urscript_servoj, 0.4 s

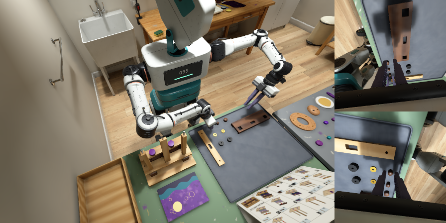R joints 89 6 -106 109 81 -57 12, 302 112 36, -3 31 -95, -100 -7 1, 26. L joints 114 101 -112 122 109 -82 -65, 310 348 130, 3 -42 -91, 100 7 0, 20. Torso joints 327. Base. Camera 714 -244 906, -57 14 -81, 34 94 -8
servoj([1.5573, 0.1013, -1.8507, 1.9027, 1.4057, -0.9990, 0.2024]) # right
rq_move(203) # right
servoj([1.9864, 1.7603, -1.9581, 2.1270, 1.9110, -1.4390, -1.1350]) # left
rq_move(215) # left
set_torso([0.327])
set_base([0.000, 0.000, 0.0000])

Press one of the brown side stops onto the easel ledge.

servoj([1.5346, 0.0983, -1.8704, 1.8923, 1.3756, -0.9844, 0.2055]) # right
set_base([0.000, 0.000, -0.0001])
